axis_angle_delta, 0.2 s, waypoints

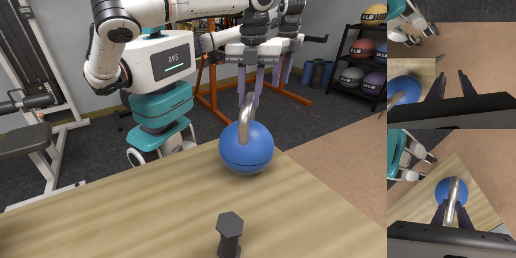R 483 -41 236, -1 0 -100, 95 30 0, 30. L 470 251 196, 0 0 -100, 32 95 0, 43. Base. Camera 712 -528 506, -57 61 -55, 76 64 -9

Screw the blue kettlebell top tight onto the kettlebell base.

right position: 0.0 -0.2 0.5; rotation: -0.02 -0.01 -1.00 25.5; gripper: 0.0
left position: -0.1 0.0 0.1
base: 0.0 0.0 0.0
